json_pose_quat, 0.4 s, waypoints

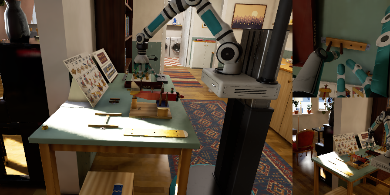R 534 -282 124, 0 1 -100, 71 71 0, 22, tips 0 -19 147, 112 -36 130, 11 16 147, -11 15 147, -113 -37 129. Base. Camera 514 1087 455, -1 -94 -34, -100 0 4
{"arm": {"position": [0.534, -0.282, 0.124], "rotation": [0.001, -0.382, -0.924, -0.003], "gripper": 0.022, "thumb": [0.000, -0.019, 0.147], "index": [0.112, -0.036, 0.130], "middle": [0.011, 0.016, 0.147], "ring": [-0.011, 0.015, 0.147], "little": [-0.113, -0.037, 0.129]}, "base": [0.000, 0.000, 0.000]}

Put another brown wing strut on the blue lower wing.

{"arm": {"position": [0.534, -0.282, 0.076], "rotation": [-0.001, -0.383, -0.924, -0.001], "index": [0.113, -0.036, 0.130], "little": [-0.113, -0.036, 0.130]}}
